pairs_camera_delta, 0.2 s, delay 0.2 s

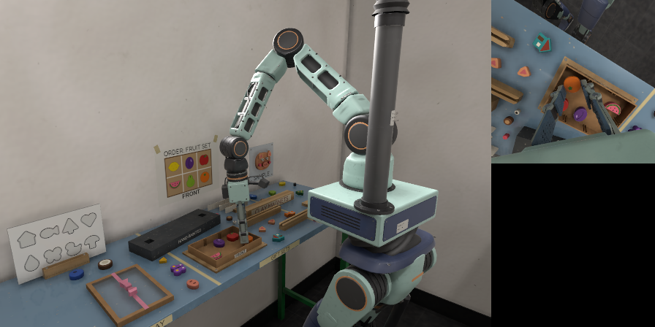R -6 222 1082, 10 96 25, 1 25 -97, 38. Base. Camera 1333, -1 -97 -25

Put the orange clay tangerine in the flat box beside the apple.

position x=+0 y=+13 z=+4 rotation rx=+0.1 ry=-0.1 rz=+0.4 grip=-2 | base forward=+0 left=+0 turn_left=+0.0
